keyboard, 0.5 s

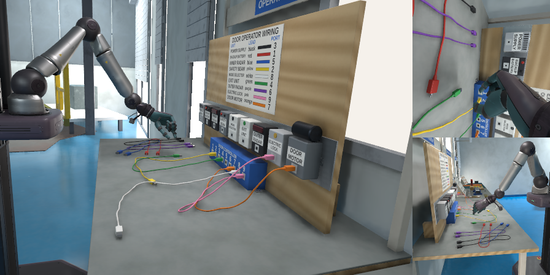R -147 294 1365, 57 68 -46, 62 1 78, 16, tips 15 26 124, 15 69 125, 6 44 74, -10 40 66, -22 39 60. Base. Camera 392, 1 21 98, 100 -6 0

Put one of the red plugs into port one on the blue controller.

> a20 f2 w16 e15
